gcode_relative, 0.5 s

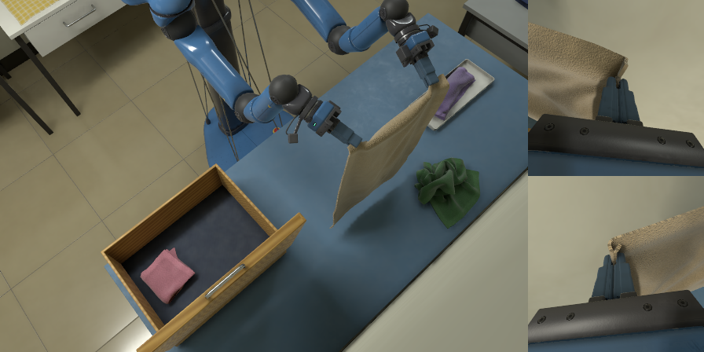R 805 -148 1427, 92 26 -30, -31 0 -95, 5. L 807 134 1426, 92 -26 -30, 31 0 95, 4. Base. Camera 1138 -634 2425, -37 23 -90, 64 77 -7

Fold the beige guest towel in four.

T1 G91 G1 X0.9 Y0.1 Z-37.3 A-0.1 B2.3 C0.0 S4.2
T2 G91 G1 X0.9 Y-0.1 Z-37.4 A-0.1 B2.4 C0.0 S0.0
